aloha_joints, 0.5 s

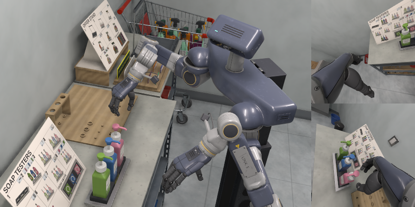R joints 57 93 -64 122 79 -85 47, 420 -148 306, 1 0 -100, 95 32 1, 42, tips 15 18 124, 24 76 125, 6 76 125, -10 41 64, -22 39 59. L joints 80 81 -31 116 87 -115 26, 349 351 380, 0 0 -100, -100 0 0, 96, tips 15 12 123, 21 -106 124, 4 -106 125, -13 -107 122, -28 -104 102. Torso joints 639. Base. Camera 745 1159 1286, -27 -77 -57, -95 29 6
[1.392, 1.410, -0.537, 2.031, 1.518, -2.011, 0.449, 1.00, 0.015, 0.012, 0.123, 0.021, -0.106, 0.124, 0.004, -0.106, 0.125, -0.013, -0.107, 0.122, -0.028, -0.104, 0.102, 0.990, 1.620, -1.115, 2.134, 1.373, -1.487, 0.816, 0.44, 0.015, 0.018, 0.124, 0.024, 0.076, 0.125, 0.006, 0.076, 0.125, -0.010, 0.041, 0.064, -0.022, 0.039, 0.059, 0.639, 0.000, 0.000, 0.000]

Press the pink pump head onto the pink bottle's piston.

[1.391, 1.407, -0.542, 2.031, 1.513, -2.008, 0.448, 1.00, 0.015, 0.012, 0.123, 0.021, -0.106, 0.124, 0.004, -0.106, 0.125, -0.013, -0.107, 0.122, -0.028, -0.104, 0.102, 1.162, 1.685, -0.770, 2.293, 1.700, -1.664, 0.867, 0.44, 0.015, 0.018, 0.124, 0.024, 0.076, 0.125, 0.006, 0.076, 0.125, -0.010, 0.040, 0.066, -0.021, 0.039, 0.059, 0.640, 0.000, 0.000, 0.000]
